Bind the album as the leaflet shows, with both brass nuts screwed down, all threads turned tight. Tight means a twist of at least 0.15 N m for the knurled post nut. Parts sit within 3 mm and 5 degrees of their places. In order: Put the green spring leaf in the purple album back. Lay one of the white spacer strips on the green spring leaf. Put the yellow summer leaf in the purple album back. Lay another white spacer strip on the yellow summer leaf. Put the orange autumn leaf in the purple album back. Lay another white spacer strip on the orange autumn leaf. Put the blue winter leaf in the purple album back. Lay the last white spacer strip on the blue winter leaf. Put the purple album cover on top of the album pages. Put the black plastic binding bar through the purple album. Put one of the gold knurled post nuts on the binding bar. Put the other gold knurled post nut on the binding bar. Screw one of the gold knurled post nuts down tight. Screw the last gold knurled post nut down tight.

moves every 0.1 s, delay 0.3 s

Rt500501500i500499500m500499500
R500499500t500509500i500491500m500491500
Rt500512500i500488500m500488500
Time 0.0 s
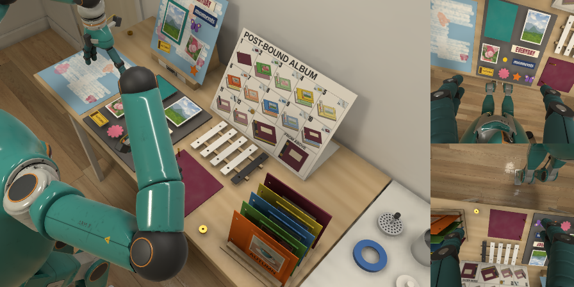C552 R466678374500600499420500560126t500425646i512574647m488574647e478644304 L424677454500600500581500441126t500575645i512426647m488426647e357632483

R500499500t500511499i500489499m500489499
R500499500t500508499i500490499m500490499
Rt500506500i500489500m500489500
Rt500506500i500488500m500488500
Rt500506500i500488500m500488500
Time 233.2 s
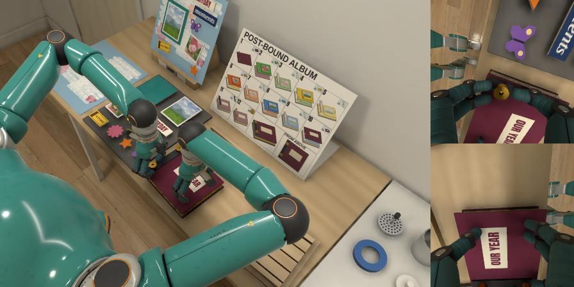C552 R488730385499600499425499434071t500456645i512545646m488544646e534662327 L455731406499600500530500595028t500523629i512478631m488478630e398656449

L500501501500472500500t500498500i500505500
L500501500500490500500t500497500i500505500m500505500
Lt500496500i500505500m500505500
Lt500501500i500499500
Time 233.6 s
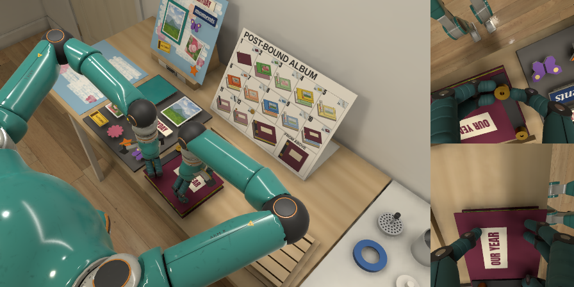C552 R488730385499600499425499434071t500456645i512545646m488544646e534662328 L455731406500600500458500591018t500519629i512484631m488484630e397655449

Lt500500499i500501499m500499500
Lt500495497i500504497m500502498
Lt500491496i500508497m500505497
Li500507497m500506497
L501500501499503500500t500492496i500507497m500506497
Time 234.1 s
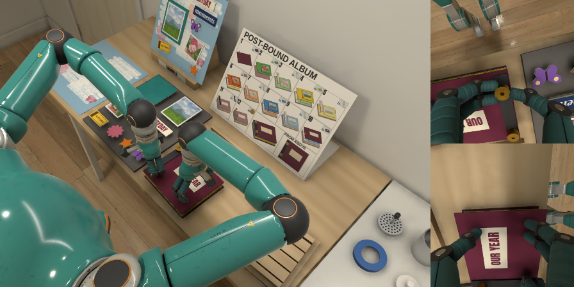C552 R488730385499600499425499434072t500456645i512545646m488544646e534662328 L455731406500600500455500589014t500518629i512487630m488487630e397655449

L501500501499520500500t500492496i500508497e499498500
L501500501500538500500m500506498
L501500500501551500500t500492496i500508496
L501500500500557500500t500491496i500509496m500507497
L501500500500558500500t500490495i500510495m500508496e501501500
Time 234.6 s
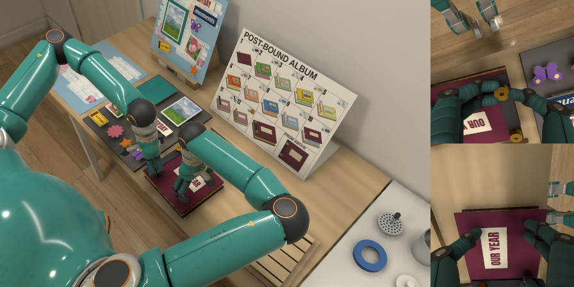C552 R488730385499600499425499434072t500456645i512545646m488544646e534662327 L455731406500600499474501597012t500517629i512487631m488488630e397655449

L502500500500559499500t500489494
L502500500500559500500
L501500500500558500500e502500499
L501500500500559500500
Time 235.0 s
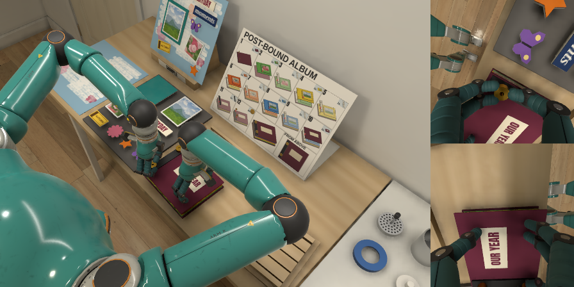C552 R488730385499600499425499434072t500456645i512545646m488544646e534662328 L455731406499600500556500583011t500516629i512488631m488488630e397656449

L501500500500559500500
L501500500499558500500e500501500
L501500500499559499500
L501500500500559499500
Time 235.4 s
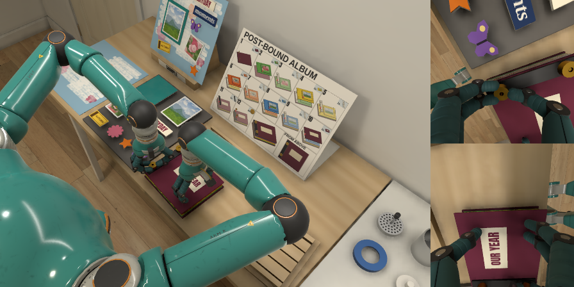C552 R488730385499600499425499434072t500456645i512545646m488544646e534662327 L455731406499600501600501509011t500516629i512488631m488488630e398657449

L501500500500559500500e499501501
L501500500500559500500
L501500500500559500500
L501500500500560500500e500499500
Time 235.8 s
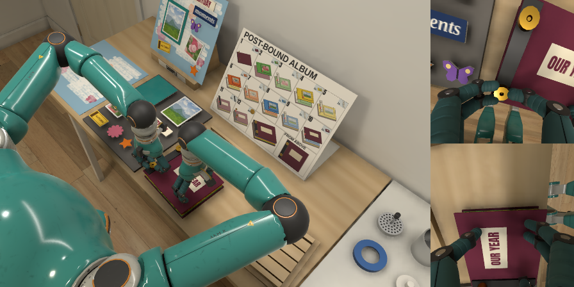C552 R488730385499600499425499434072t500456645i512545646m488544646e534662327 L455731405500600501570500428011t500516629i512488631m488488630e397658450

L501500500499559500500
L501500500499559500500
L501500500500559500500
L501500500500558500500e500499500
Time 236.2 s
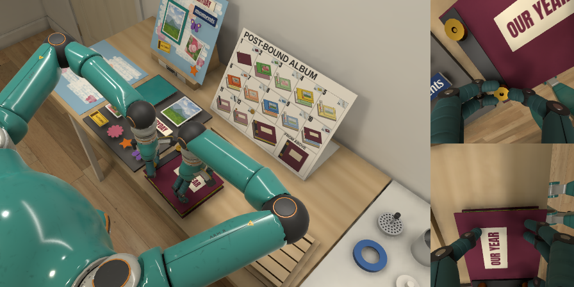C552 R488730385499600499425499434072t500456645i512545646m488544646e534662327 L455731406500600501487501401011t500516629i512488631m488488630e397658450

L501500500499559500500
L501500500499558500500
L501500500500558500500t500492496i500508496m500506497e501502500
L501500500500554500500t500497499i500503499m500502499
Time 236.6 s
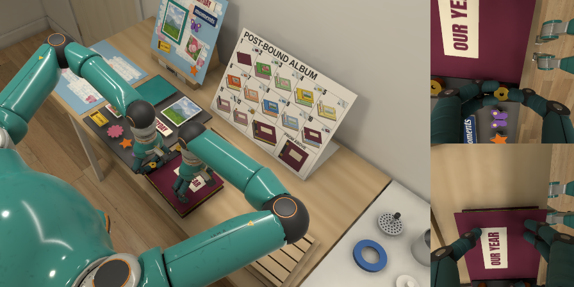C552 R488730385499600499425499434072t500456645i512545646m488544646e534662327 L455731406500600500421501438011t500516629i512488631m488488630e397659450

L501500500500547500500t500501500i500499500m500499500
L501501500500528500500t500502500i500498500m500498500e500498500
L500501500t500503500i500497500m500497500
L500500500t500504500i500496500m500496500
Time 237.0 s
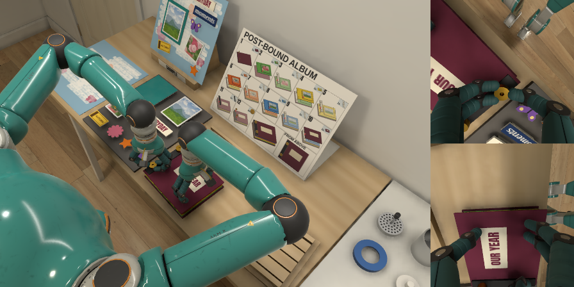C552 R488730385499600499425499434072t500456645i512545646m488544646e534662327 L455731406500600500404500528012t500517630i512487631m488488630e396660450

L500500500500497501500t500508500i500490500m500489500
L500500500500480500500t500505500i500492500m500488500
L501500501500461500500m500493500
L500501501500450500500m500498500
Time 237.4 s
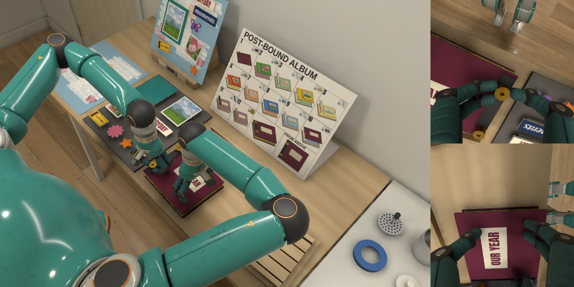C552 R488730385499600499425499434072t500456645i512545646m488544646e534662327 L455731406500600500410501543019t500520630i512484631m488485630e396659450

L500501500500445500500m500501500e500498500
L501500499500442500500
L501500500499441501500
L501500500499441501500i500500499e501497499
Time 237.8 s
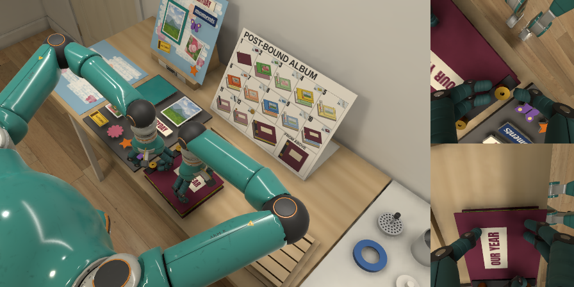C552 R488730385499600499425499434072t500456645i512545646m488544646e534662327 L455731406501600500401501483032t500525630i512477631m488476631e396659450

L501500500500442500500
L501500500501442500500t500499500
L501501500500441501500e501499500
R501509500 L501501501500441500500
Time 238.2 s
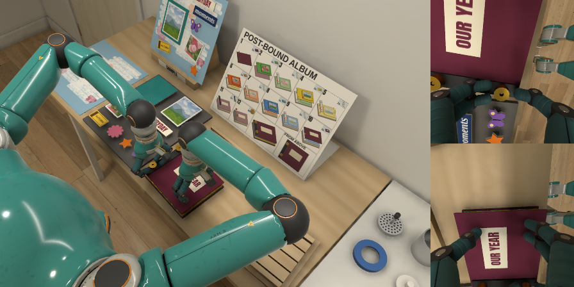C552 R488730385499600499425499434072t500456645i512545646m488544646e534662327 L455731405500600500451500413032t500525630i512477631m488476630e397658450

L501501501500441500500
R501508499 L501500500500442500500e502498499
L501500501500441501500
L501500501500441501500e500496500
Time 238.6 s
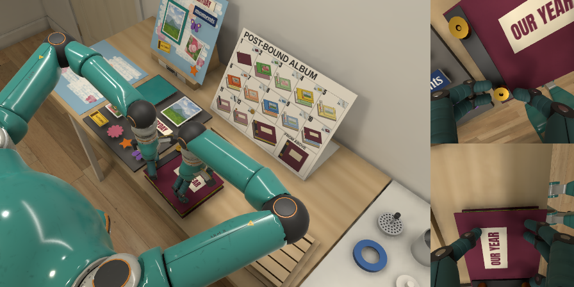C552 R488730385499600499425499434072t500456645i512545646m488544646e534662328 L455731405500600501537500407031t500525630i512477630m488476630e397659450

L501500501500442500500
L501500500500442500500
L500501501500441500500e501498499
L500501501500441501500
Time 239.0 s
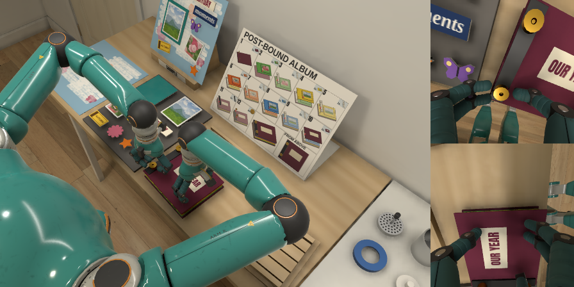C552 R488730385499600499425499434072t500456645i512545646m488544646e534662327 L455731406500600500596500471031t500525630i512477630m488476630e398657449

L500500501500441501500
L501500501500441500500e499498500
L500501501500442500500t500496499i500504500m500504500
L500501500500442501500t500495499i500505500m500505500
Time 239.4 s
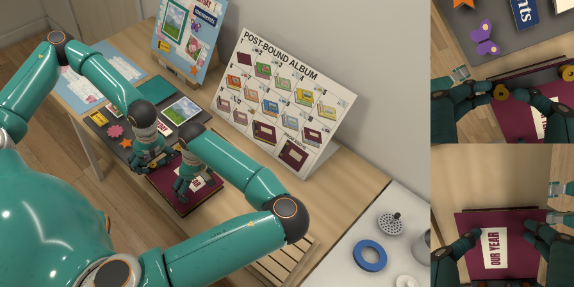C552 R488730385499600499425499434072t500456645i512545646m488544646e534662327 L455731406499600500583500556031t500525630i512477630m488476630e398657449

L500501500500442501500t500496500m500505500e501495499
L500500500500446500500t500497500i500505500m500505500
L500500500500454500500i500505500m500505500
L500500501500473500500t500497500i500505500m500505500
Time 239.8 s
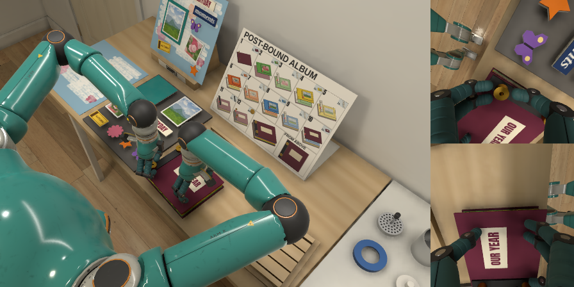C552 R488730385499600499425499434072t500456645i512545646m488544646e534662327 L455731406499600500509500600024t500521629i512480630m488480631e398655449

L500500501500490500500t500497500i500505500m500505500
Lt500496500i500505500m500505500
Lt500501500i500501500m500501500
Lt500497497i500503498m500503498
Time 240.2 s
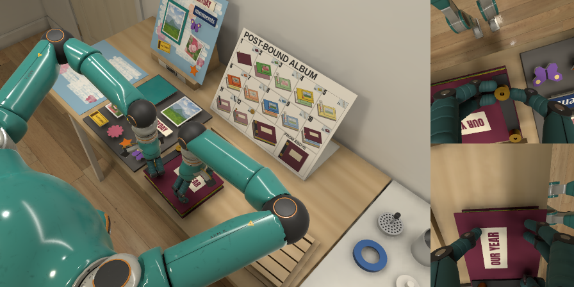C552 R488730385499600499425499434072t500456645i512545646m488544646e534662327 L455731406500600500455500589016t500518630i512485630m488486631e397655449

Lt500492495i500506496m500506496
Lt500489493i500509495m500508495
Lt500490495
L501500500t500489495i500509496m500509496
hold
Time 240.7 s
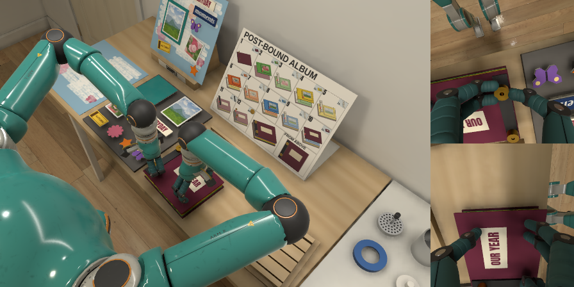C552 R488730385499600499425499434072t500456645i512545646m488544646e534662327 L455731406500600500455500589011t500516628i512487630m488488630e397655449

L501500500500511500500i500509496
L501500500500530500500
L501500500500545500500
L501500500500553500500e502500499
L501500500500557500500
L501500500500559500500
